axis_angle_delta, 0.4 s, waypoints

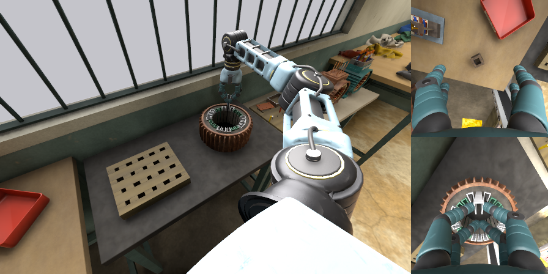R 444 -606 174, -1 -1 -100, -88 -48 2, 10, tips 18 -14 130, 19 12 131, -19 6 130, -19 -5 130. L 510 294 287, 0 0 -100, 0 -100 0, 112, tips 19 66 131, 19 -66 131, -19 -66 131, -19 66 131. Base. Head -49 46. Camera 106 -61 592, 45 -52 -72, -75 -66 0

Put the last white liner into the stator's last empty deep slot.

right position: 0.0 -0.1 -1.3; rotation: 0.20 0.93 -0.31 0.7; gripper: 0.0; thumb: 0.0 0.9 -0.3; index: 0.0 -1.4 -0.6; middle: 0.0 -1.1 -0.6; ring: 0.0 1.1 -0.6
left position: 0.0 0.0 0.0
base: 0.0 0.0 0.0
head: 0.2 0.0
